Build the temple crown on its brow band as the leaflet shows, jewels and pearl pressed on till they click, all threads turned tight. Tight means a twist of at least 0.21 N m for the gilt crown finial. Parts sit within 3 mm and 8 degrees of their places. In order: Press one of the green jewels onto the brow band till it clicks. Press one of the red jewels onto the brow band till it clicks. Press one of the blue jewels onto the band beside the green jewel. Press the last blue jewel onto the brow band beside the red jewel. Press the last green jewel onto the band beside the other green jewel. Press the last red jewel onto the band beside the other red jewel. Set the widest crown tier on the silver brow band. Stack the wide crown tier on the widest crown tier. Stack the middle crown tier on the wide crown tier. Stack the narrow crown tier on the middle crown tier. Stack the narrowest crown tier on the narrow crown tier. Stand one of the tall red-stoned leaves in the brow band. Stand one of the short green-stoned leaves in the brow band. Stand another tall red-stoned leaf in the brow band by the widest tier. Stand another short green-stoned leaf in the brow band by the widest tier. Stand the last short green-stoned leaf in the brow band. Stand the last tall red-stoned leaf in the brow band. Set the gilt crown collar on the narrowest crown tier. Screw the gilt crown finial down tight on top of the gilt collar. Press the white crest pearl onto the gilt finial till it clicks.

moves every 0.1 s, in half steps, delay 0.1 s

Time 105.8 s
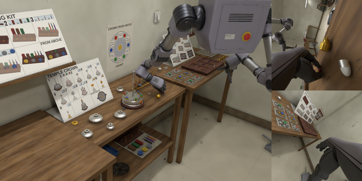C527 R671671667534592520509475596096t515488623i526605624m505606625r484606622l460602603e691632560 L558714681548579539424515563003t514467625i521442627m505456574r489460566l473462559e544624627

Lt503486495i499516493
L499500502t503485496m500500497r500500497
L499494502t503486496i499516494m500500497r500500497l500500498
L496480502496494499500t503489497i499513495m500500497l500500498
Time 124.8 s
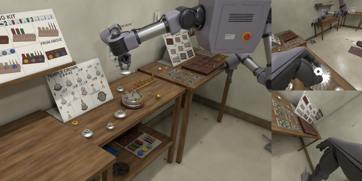C527 R671671667534592520509475596096t515488623i526605624m505606625r484606622l460602603e691632560 L492646629513589456414488451012t513476625i521441627m505455562r488457555l472460551e483593563

L555486556499460489500
L540506540499472492500
L523508523500484494500t508473492
hold
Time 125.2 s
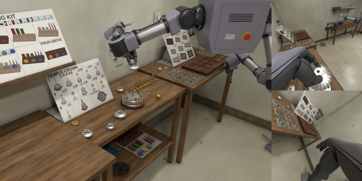C527 R671671667534592520509475596096t515488623i526605624m505606625r484606622l460602603e691632560 L503644639529586459428492431012t513476625i521441627m505455562r488457555l472460551e484595564

hold
hold
L504506501502500501500
L506510502
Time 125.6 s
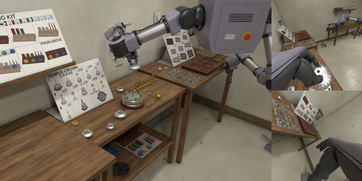C527 R671671667534592520509475596096t515488623i526605624m505606625r484606622l460602603e691632560 L503644639530586460429493430013t514476625i521441627m505455562r488457555l472460551e485595564

L507512501502500501500
L506510502
L504510501502500501500
L502510501
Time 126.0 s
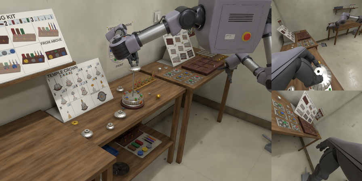C527 R671671667534592520509475596096t515488623i526605624m505606625r484606622l460602603e691632560 L505647640530587461429493430013t514476625i521441627m505455562r488457555l472460551e486598564

L500510500
L499508502
hold
L500500500
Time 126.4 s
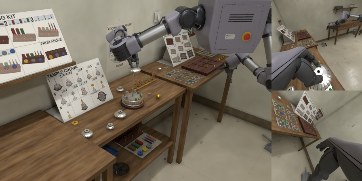C527 R671671667534592520509475596096t515488623i526605624m505606625r484606622l460602603e691632560 L505649640529587461429493430013t515476625i521441627m505455562r488457555l472460551e487600564

hold
hold
L500522500
L500548500
L500576500
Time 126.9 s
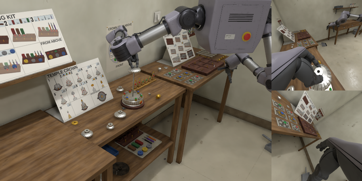C527 R671671667534592520509475596096t515488623i526605624m505606625r484606622l460602603e691632560 L505650640529587461429493430013t515476625i521441627m505455562r488457555l472460551e488601564

L499590502
L500598500
L502602501
L500598503
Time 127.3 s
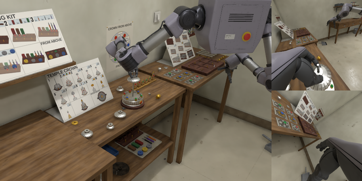C527 R671671667534592520509475596096t515488623i526605624m505606625r484606622l460602603e691632560 L505669640530587461429493430013t515476625i521441627m505455562r488457555l472460551e498616568

L500596500
L500578500
L499556502
L500538503t505472491
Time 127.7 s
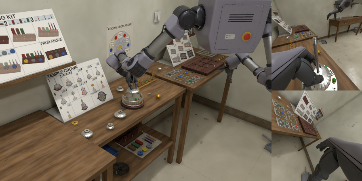C527 R671671667534592520509475596096t515488623i526605624m505606625r484606622l460602603e691632560 L505688639530587461429493430012t515476625i521442627m505455562r488457555l472460551e508625575

L500524503
L499512502
hold
hold
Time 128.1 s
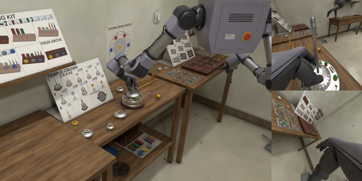C527 R671671667534592520509475596096t515488623i526605624m505606625r484606622l460602603e691632560 L505694640530587461429493430012t515476625i521442626m505455562r488457555l472460551e511627578

L499502502t503479494i498519492
L499500502t501493499i499507498
L499498502t500501500i500499500
L496494505
L488478516i500499500
L473464524t501500500
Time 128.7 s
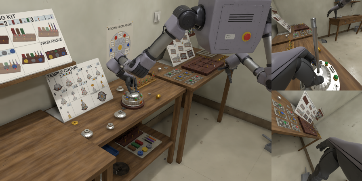C527 R671671667534592520509475596096t515488623i526605624m505606625r484606622l460602603e691632560 L505693640529587461429493430016t515479625i522440627m505455562r488457555l472460551e510627578

L442470502t500502499i500498499
L417486467t500504499i501492499m500501505r500502504l500501504
L414504428498500499500t500506499i501488499m500501506r500503506
L431516405t500507500i501487500m500500506r500503507l500501505
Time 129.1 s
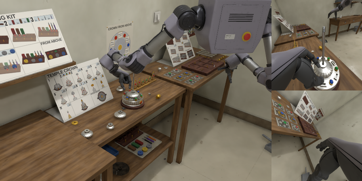C527 R671671667534592520509475596096t515488623i526605624m505606625r484606622l460602603e691632560 L491688638529587461429493430020t515481624i522436626m505456565r488458557l473461553e505622580

L451524386i501491500m500500506r500501506l500501504
L468524379t500502500m500500506r500500505l500501504
L488524380
L504526389498500499500t500498500
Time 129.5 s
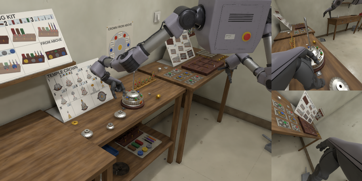C527 R671671667534592520509475596096t515488623i526605624m505606625r484606622l460602603e691632560 L482693614530587461429493430030t515486624i523425626m505457573r489460565l473462558e498616568

L513532413t500498500
L515536444t500497500
L510524474
hold
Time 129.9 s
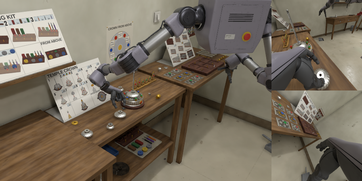C527 R671671667534592520509475596096t515488623i526605624m505606625r484606622l460602603e691632560 L485700598530587460429493430028t515484624i523425626m505456574r489460566l473462559e497612555

hold
hold
hold
L500500500
L500508500
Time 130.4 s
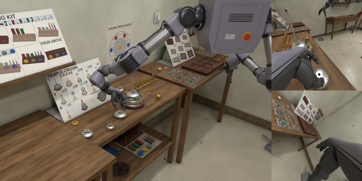C527 R671671667534592520509475596096t515488623i526605624m505606625r484606622l460602603e691632560 L485700598530587460429493430027t515483624i523425626m505456574r489460566l473462559e497612555

L500520500499500502500
L503530500
L503532500
L500528500
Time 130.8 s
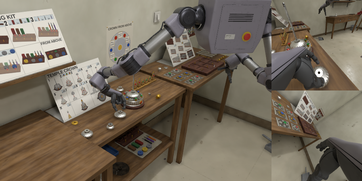C527 R671671667534592520509475596096t515488623i526605624m505606625r484606622l460602603e691632560 L485704597530587460429492430027t515483624i523425626m505456574r489460566l473462559e499615558

L499522502
L500518500
L500514500
L500508500
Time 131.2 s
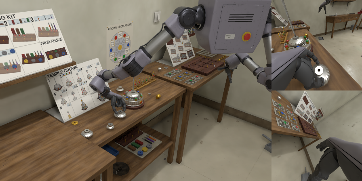C527 R671671667534592520509475596096t515488623i526605624m505606625r484606622l460602603e691632560 L485709598530587460429492430027t515483624i523425626m505456574r489460566l473462559e502619562

hold
hold
Lt500499500i500502500
Lt500496500i500506500
hold
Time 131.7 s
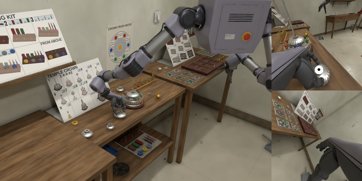C527 R671671667534592520509475596096t515488623i526605624m505606625r484606622l460602603e691632560 L485709598530587460429492430026t515483624i523426626m505456574r489460566l473462559e502619563

Lt500496500i500506500
Lt499496500i499507499
Li499507499
Lt500496500i500507499
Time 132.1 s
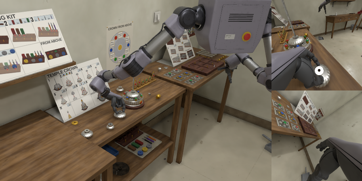C527 R671671667534592520509475596096t515488623i526605624m505606625r484606622l460602603e691632560 L485709598530587460429492430019t515478624i522431626m505456574r489460566l473462559e502619563

Lt500496500
Lt500495500
Lt500495500i500506500
Lt500494500
L501504498t500499500i500507500
Li499509499
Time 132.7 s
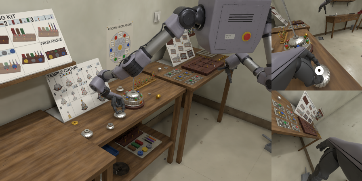C527 R671671667534592520509475596096t515488623i526605624m505606625r484606622l460602603e691632560 L485709598530587460429492430016t515476625i522434627m505456574r489460566l473462559e502619563

Li499510499
Lt500498499i499511498
Li499512498
Li499512498
Li499512498
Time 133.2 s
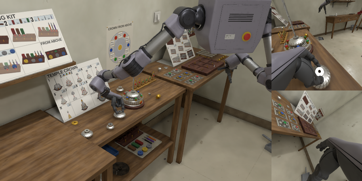C527 R671671667534592520509475596096t515488623i526605624m505606625r484606622l460602603e691632560 L485709598530587460429493430017t515479625i522438627m505456574r489460566l473462559e502619563

Lt501492499i499511497
Lt502483496i499519492m500500498r500500498l500500498
Lt503474494i498526488m500500497r500500497
Lt503472492i498527487m500500497l500500497
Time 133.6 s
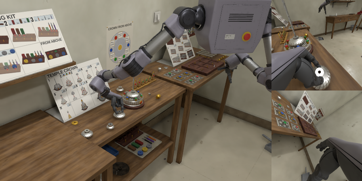C527 R671671667534592520509475596096t515488623i526605624m505606625r484606622l460602603e691632560 L485709598530587460429493430015t514480625i521442627m505456574r489460565l473462559e502619563

L501502498m500500497r500500497
L500484506m500500497r500500497l500500498
L500460518498500499500t505473493m500500497l500500498
L497434543498500496500t507478495i498523490m500500497r500500497l500500498
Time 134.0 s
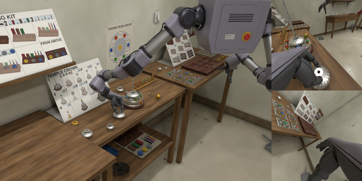C527 R671671667534592520509475596096t515488623i526605624m505606625r484606622l460602603e691632560 L485708598530587460429492430013t511477624i521443627m505456569r489460561l473462556e501618562

L499416565495502493500t507485497i499516493m500500497l500499498
L502406576495502493500t507482496i499519492m500500497r500499497l500499498
L505400576497502495500t505479495i498521491m500500497l500499498
L508398570t504477494i498523490r500499498l500499498
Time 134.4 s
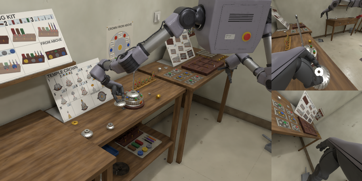C527 R671671667534592520509475596096t515488623i526605624m505606625r484606622l460602603e691632560 L485692610532584457428493431013t514478625i521442627m505456566r489460558l473461553e496613562

L510396567498500499500t504474493i498525488m500499498r500499499
L514396563i498527487r500499499l500499499
L517394557500498500500t506474492r500498499
L514390547501496498500t507474493
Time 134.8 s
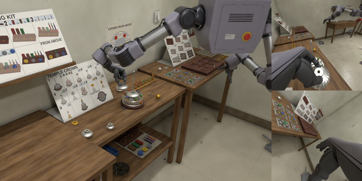C527 R671671667534592520509475596096t515488623i526605624m505606625r484606622l460602603e691632560 L487669624532584456427493432013t512477624i521442627m505455563r488458556l472460551e490605564

L516386543501494498500
L534406543504494501500
L558434543505498504500
L568470535505500504500
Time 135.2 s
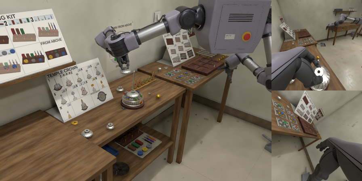C527 R670671667534592520509475596096t515488623i526605624m505606625r484606622l460602603e691632560 L492647634533585458429493429013t513477624i521442627m505455563r488457556l472460551e483593564

L558500524503502503500
L535508512502502501500
hold
hold
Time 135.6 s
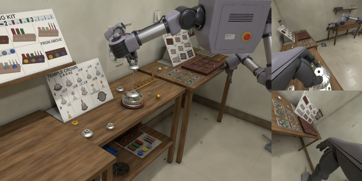C527 R671671667534592520509475596096t515488623i526605624m505606625r484606622l460602603e691632560 L503645639530586460429492430013t513477625i521442627m505455563r488457556l472460551e485596564

hold
L504506501
L507512504
L507512504
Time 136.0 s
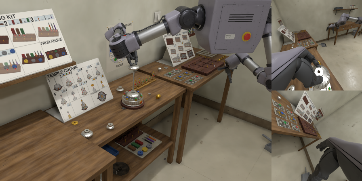C527 R671671667534592520509475596096t515488623i526605624m505606625r484606622l460602603e691632560 L504645639530587460429492430013t513477625i521442627m505455563r488457556l472460551e485597564

L506510502
L503510503
L502510501
L500510500t507474493i498526488
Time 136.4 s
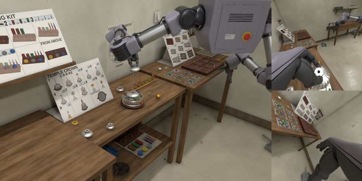C527 R671671667534592520509475596096t515488623i526605624m505606625r484606622l460602603e691632560 L505648640530586460429492430013t513477625i521442627m505455563r488457556l472460551e487600565

L500508500
L500506500
hold
hold
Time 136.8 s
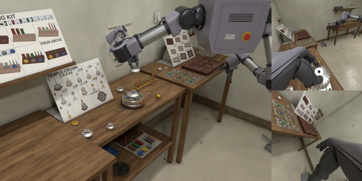C527 R671671667534592520509475596096t515488623i526605624m505606625r484606622l460602603e691632560 L505650640530587460429492430013t514477625i521442627m505455563r488457556l472460551e488602565

hold
L500522500
L500548500
L502576501
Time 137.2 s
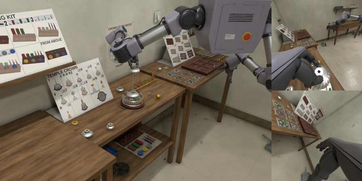C527 R671671667534592520509475596096t515488623i526605624m505606625r484606622l460602603e691632560 L505651640530587460429492430013t514477625i521442627m505455563r488457556l472460551e489603565

L500594503502500501500
L502602501
L501596498
L500580500
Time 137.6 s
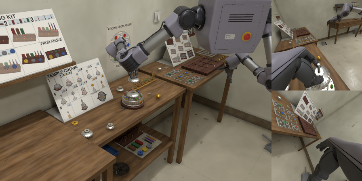C527 R671671667534592520509475596096t515488623i526605624m505606625r484606622l460602603e691632560 L505670640530587460429493430014t515478625i521442627m505455563r488457556l472460551e499617569

L502562501
L500540500
L500526500
L502512501
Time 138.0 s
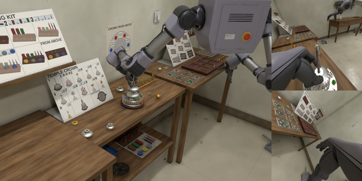C527 R671671667534592520509475596096t515488623i526605624m505606625r484606622l460602603e691632560 L505684640530587460429493430014t514478625i521442627m505455563r488457556l472460551e506624574

hold
hold
L500502500500500500500t502486497i499513495
L500500500t500499500i500500501
L500498500t500501500i500499500
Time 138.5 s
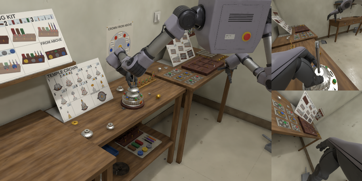C527 R671671667534592520509475596096t515488623i526605624m505606625r484606622l460602603e691632560 L505685640530587460429493430014t515479625i521442627m505455563r488457556l472460551e507624574

L499494502i500499500
L487486515t501500500i500500499
L468476525502502501500t501500500i500498499
L439470505505514507500t501503499i501491499m500500501
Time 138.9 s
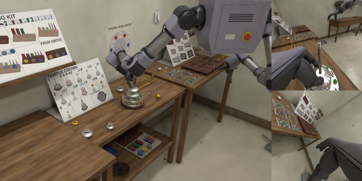C527 R671671667534592520509475596096t515488623i526605624m505606625r484606622l460602603e691632560 L504683642530587460429493430017t515481625i521442627m505455563r488457556l472460551e506624576

L417472470508528509500t500505499i501486497m500501505r500502504l500501504
L423488433505536510500t500507500i502481499m500500506r500501505
L437502408502542507500t500506500i501487499m500500506r500501505l500501504
L455516394497544503500t500503500m500500506r500501506l500501504
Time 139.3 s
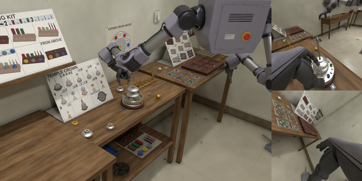C527 R671671667534592520509475596096t515488623i526605624m505606625r484606622l460602603e691632560 L489679636518590460418491443027t515485624i522431625m505456567r488458559l473461554e500619577

L461522386497544503500t500500499m500501505l500501504
L460522391499544502500t500498500r500501504
L453520390500546503500t500497500m500500502r500501502
L450518393500544503500t500497500l500500501
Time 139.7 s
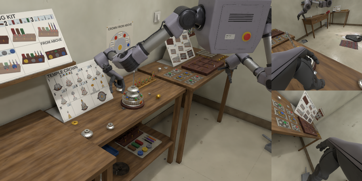C527 R671671667534592520509476596096t515488623i526605624m505606625r484606622l460602603e691632560 L478683610501590456404489475031t515487624i523424626m505457573r489459565l473462559e497615568

L451520388497546503500t500497500
L451524388497546503500t500497500
L453526393499546502500
L451524396497546500500
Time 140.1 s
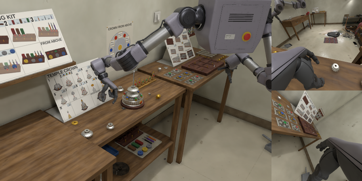C527 R671671667534592520509475596096t515488623i526605624m505606625r484606622l460602603e691632560 L467688587485589458401487508028t515484624i523424626m505456574r489460566l473462559e495610557

L449526394496548502500
L448528396494550500500i500501500
L448530396493550499500
L448528399493548499500
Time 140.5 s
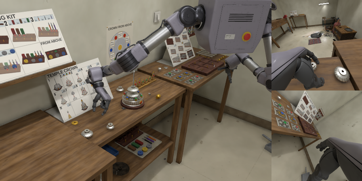C527 R671671667534592520509475596096t515488623i526605624m505606625r484606622l460602603e691632560 L455693565471588463410489542027t515483624i523424626m505456574r489460566l473462559e496607549

L450528403493546502500
L458528423493538502500
L469528444494530500500
L487518473497516500500
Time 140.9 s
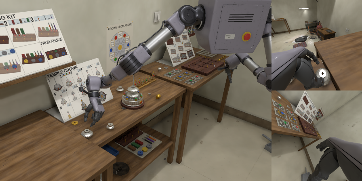C527 R671671667534592520509475596096t515488623i526605624m505606625r484606622l460602603e691632560 L445699547462587469427492568027t515483624i523425626m505456574r489460566l473462559e499609544

L497506492
hold
hold
hold
hold
